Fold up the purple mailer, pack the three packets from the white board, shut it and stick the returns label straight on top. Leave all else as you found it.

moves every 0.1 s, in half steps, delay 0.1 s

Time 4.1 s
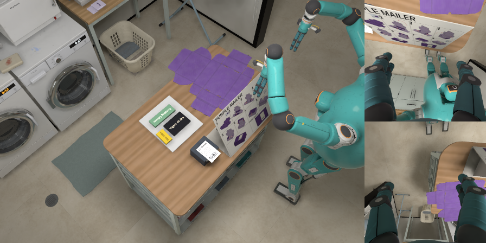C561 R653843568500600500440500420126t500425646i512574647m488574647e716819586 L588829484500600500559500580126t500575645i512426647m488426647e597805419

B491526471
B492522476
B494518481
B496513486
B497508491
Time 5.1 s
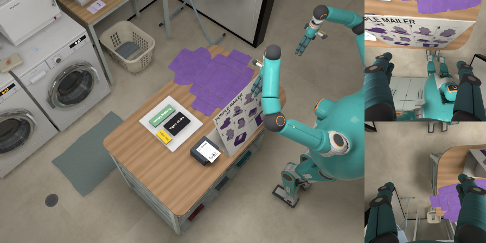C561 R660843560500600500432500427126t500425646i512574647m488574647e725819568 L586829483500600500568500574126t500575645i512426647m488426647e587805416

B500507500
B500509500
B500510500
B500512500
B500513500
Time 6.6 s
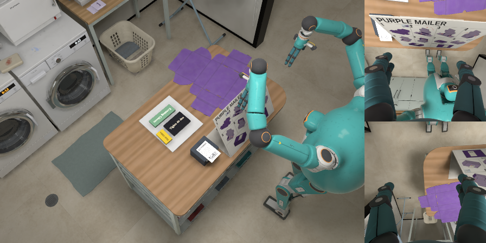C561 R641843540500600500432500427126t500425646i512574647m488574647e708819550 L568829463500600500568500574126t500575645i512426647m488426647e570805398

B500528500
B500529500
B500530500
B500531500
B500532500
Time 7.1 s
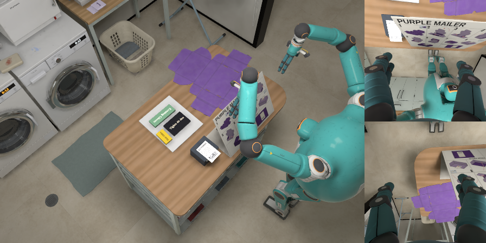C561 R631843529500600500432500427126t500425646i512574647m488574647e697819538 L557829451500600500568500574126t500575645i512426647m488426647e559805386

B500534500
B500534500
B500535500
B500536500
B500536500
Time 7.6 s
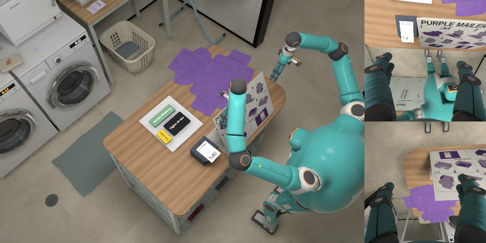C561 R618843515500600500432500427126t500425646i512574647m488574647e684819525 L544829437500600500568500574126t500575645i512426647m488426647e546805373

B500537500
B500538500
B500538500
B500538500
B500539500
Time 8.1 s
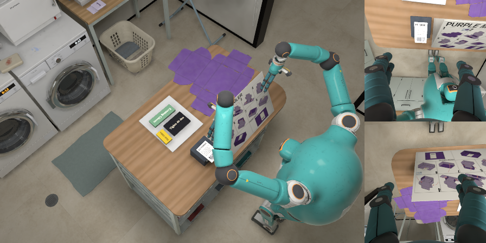C561 R603843499500600500432500427126t500425646i512574647m488574647e670819510 L530829422500600500568500574126t500575645i512426647m488426647e532805358

B500540500
B500540500
B500540500
B500540500
B500540500
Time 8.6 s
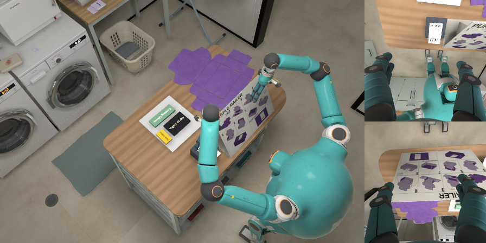C561 R588843483500600500432500427126t500425646i512574647m488574647e655819493 L515829406500600500568500574126t500575645i512426647m488426647e517805341

B500540500
B500541500
B500541500
B500540500
B500540500
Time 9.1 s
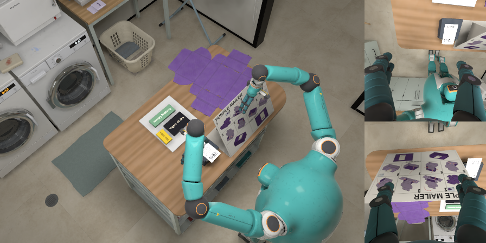C561 R573843467500600500432500427126t500425646i512574647m488574647e640819477 L500829389500600500568500574126t500575645i512426647m488426647e502805325

B500540500
B500539500
B500539500
B500539500
B500538500
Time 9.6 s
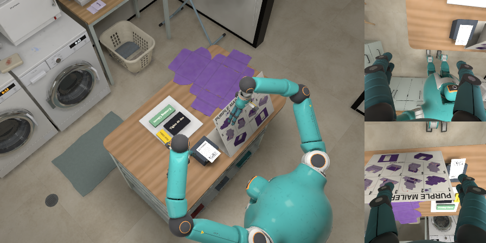C561 R558843451500600500432500427126t500425646i512574647m488574647e625819461 L485829373500600500568500574126t500575645i512426647m488426647e487805309

B500537500
B500537500
B500536500
B500535500
B500535500
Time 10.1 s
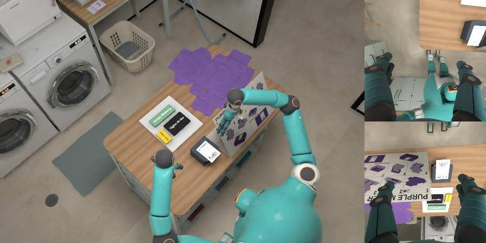C561 R544843436500600500432500427126t500425646i512574647m488574647e611819446 L471829358500600500568500574126t500575645i512426647m488426647e473805294

B500534499
B500533499
B500532500
B500531501
B500530500
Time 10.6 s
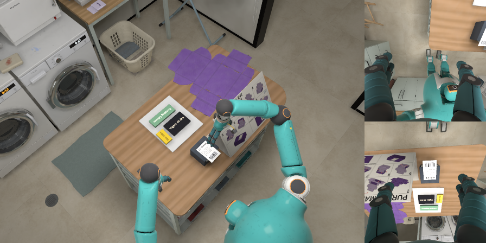C561 R532843422500600500432500427126t500425646i512574647m488574647e598819432 L458829345500600500568500574126t500575645i512426647m488426647e460805280

B500529500
B500528500
B500526500
B500525500
B500524500
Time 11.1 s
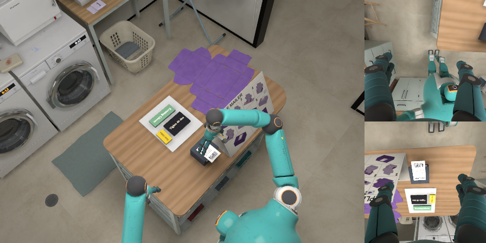C561 R521843411500600500432500427126t500425646i512574647m488574647e588819420 L448829334500600500568500574126t500575645i512426647m488426647e449805269

B500523500
B500522500
B500520500
B500518500
B500517500
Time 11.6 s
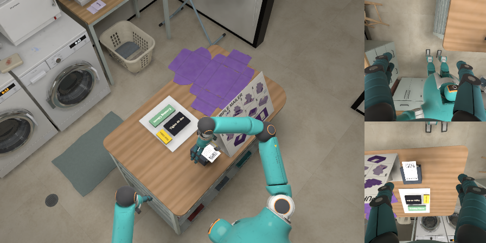C561 R513843402500600500432500427126t500425646i512574647m488574647e579819411 L439829325500600500568500574126t500575645i512426647m488426647e441805259

B500516500
B500515500
B500513500
B500511500
B500510500
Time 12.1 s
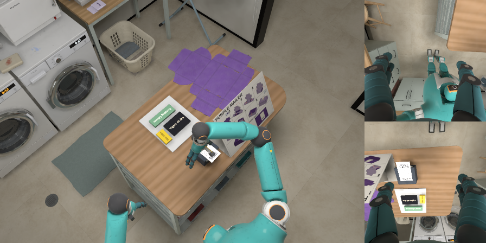C561 R507843396500600500432500427126t500425646i512574647m488574647e573819405 L434829319500600500568500574126t500575645i512426647m488426647e435805253

B500508500
B500506500
B500505500
B500504500
hold
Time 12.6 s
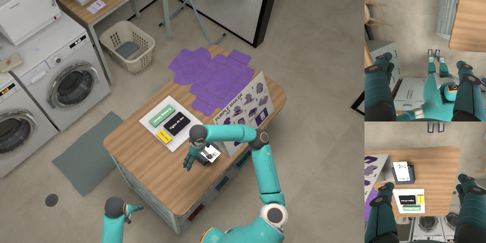C561 R505843393500600500432500427126t500425646i512574647m488574647e570819402 L431829316500600500568500574126t500575645i512426647m488426647e432805250

hold
hold
hold
B500501498
B500503496
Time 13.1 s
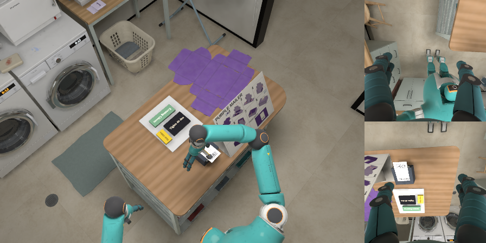C561 R505843393500600500432500427126t500425646i512574647m488574647e570819402 L431829316500600500568500574126t500575645i512426647m488426647e432805250

B500506492
B500508488
B500510485
B500512482
B500515478
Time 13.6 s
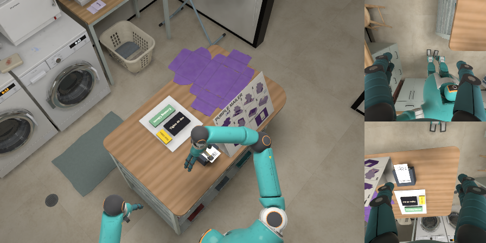C561 R507843392500600500429500430126t500425646i512574647m488574647e572819398 L430829318500600500571500571126t500575645i512426647m488426647e428805251

B500517475
B500519472
B500521469
B500523466
B500524463
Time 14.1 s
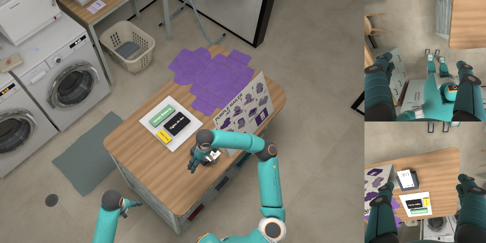C561 R512843388500600500422500438126t500425646i512574647m488574647e577819388 L428829323500600500578500563126t500575645i512426647m488426647e419805257

B500526461
B501528458
B501530456
B501531453
B501533451
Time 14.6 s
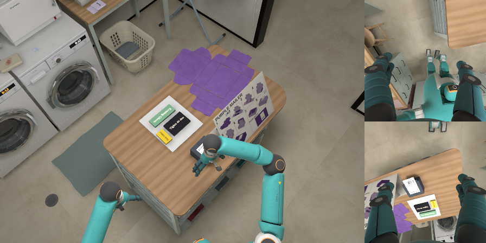C561 R519843382500600500413500451126t500425646i512574647m488574647e583819372 L425829331500600500587500549126t500575645i512426647m488426647e407805266

B501534449
B500535448
B500536446
B501537445
B502537444
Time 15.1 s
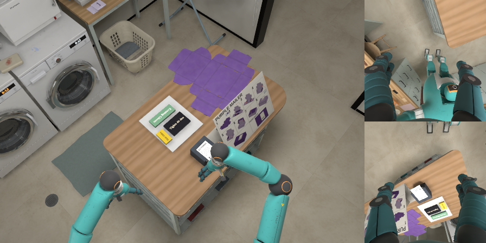C561 R526843372500600500405500469126t500425646i512574647m488574647e587819350 L424829341500600500595500531126t500575645i512426647m488426647e393805281

B502538443
B501539442
B501539441
B501540441
B501540441
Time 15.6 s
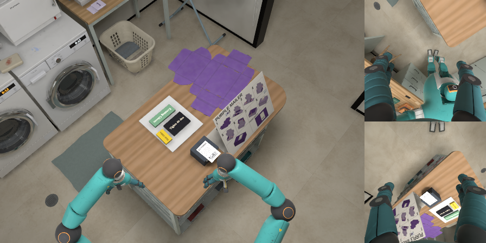C561 R531843360500600500400500491126t500425646i512574647m488574647e586819325 L425829352500600500600500509126t500575645i512426647m488426647e382805301

B501539441
B502539441
B502539441
B501539442
B501538443
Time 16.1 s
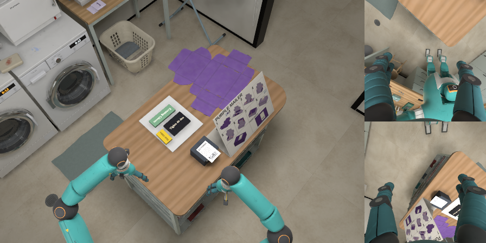C561 R534843347500600500401500514126t500425646i512574647m488574647e579819300 L429829363500600500599500486126t500575645i512426647m488426647e375805323

B501537444
B501536445
B501536447
B501535449
B500533451
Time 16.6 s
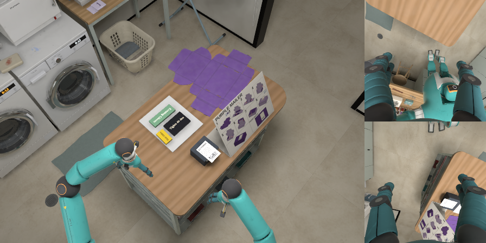C561 R534843335500600500406500535126t500425646i512574647m488574647e568819279 L435829373500600500594500465126t500575645i512426647m488426647e374805345

B500531452
B501530454
B501529457
B500527460
B500526462
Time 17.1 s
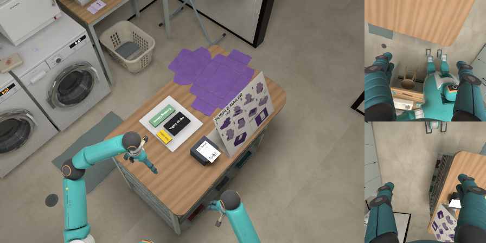C561 R532843324500600500414500551126t500425646i512574647m488574647e555819263 L441829379500600500586500449126t500575645i512426647m488426647e376805363

B500524465
B500522467
B500519470
B500517474
B500516477
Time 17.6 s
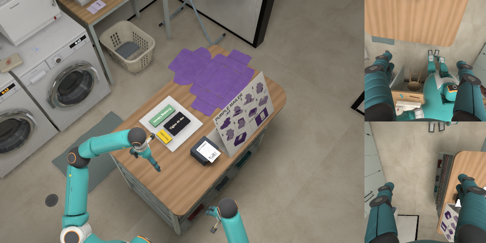C561 R529843317500600500421500561126t500425646i512574647m488574647e544819253 L446829384500600500579500439126t500575645i512426647m488426647e380805376

B500514480
B500511484
B500508487
B500506490
B500504494
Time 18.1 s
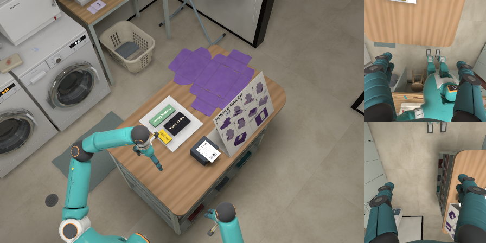C561 R527843314500600500425500566126t500425646i512574647m488574647e538819249 L448829385500600500575500434126t500575645i512426647m488426647e382805383

B500502497
B500502499
B500503500
B500505500
B500507500
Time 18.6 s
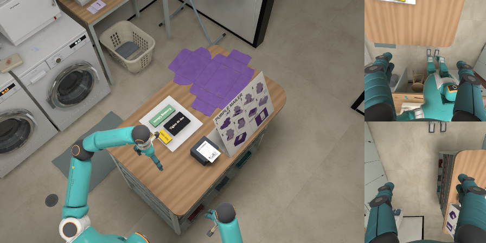C561 R527843314500600500426500567126t500425646i512574647m488574647e536819248 L449829386500600500574500433126t500575645i512426647m488426647e382805385

B500509500
B500511500
B500513500
B500516500
B500518500
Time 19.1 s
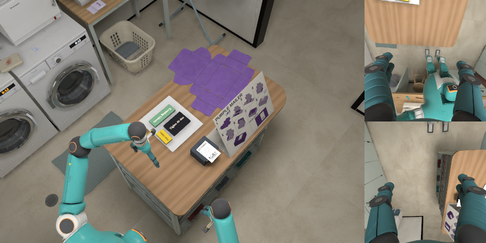C561 R522843318500600500426500567126t500425646i512574647m488574647e532819252 L444829390500600500574500433126t500575645i512426647m488426647e378805388

B500519500
B500521500
B500523500
B500525500
B500526500
